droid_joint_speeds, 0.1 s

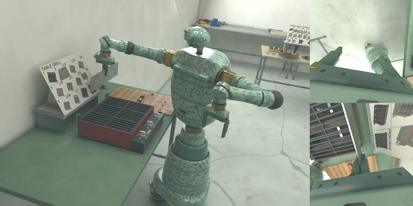R joints 104 65 -78 90 144 -136 48, 491 -414 284, 0 1 -100, 49 -87 -1, 2. L joints 114 83 -95 119 137 -121 79, 386 400 234, 1 1 -100, 1 -100 -1, 110. Torso joints 306. Base. Camera 1484 1078 925, -64 -65 -42, -74 67 10

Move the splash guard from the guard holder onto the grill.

[-0.19, -0.72, 0.09, -0.78, -0.40, 0.21, -0.27, 1.00, -0.03, 0.00, -0.01, 0.00, -0.04, 0.04, -0.03, 0.00, 0.010, 0.000, 0.000, 0.00]
